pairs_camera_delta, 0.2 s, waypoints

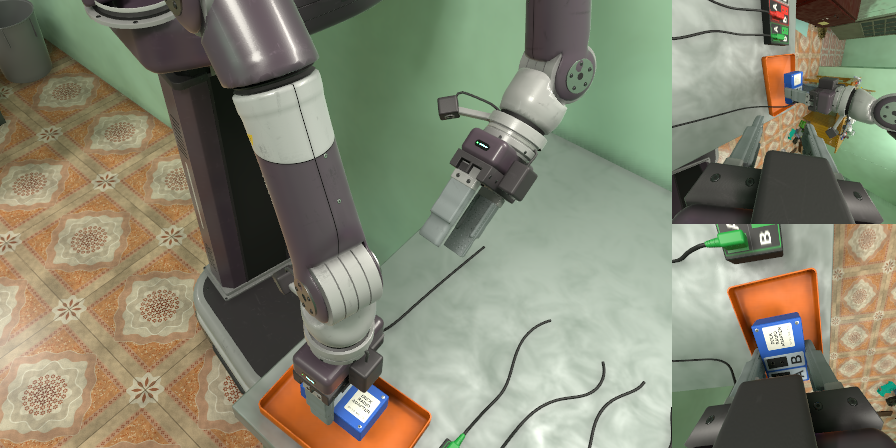R 5 195 690, 1 65 76, -63 59 -50, 55. L 130 16 689, -52 84 15, -58 -22 -79, 56. Camera 1519, 0 -65 -76

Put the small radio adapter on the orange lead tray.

R: position x=+0 y=+9 z=+11 grip=-10 | L: position x=+0 y=+0 z=+0
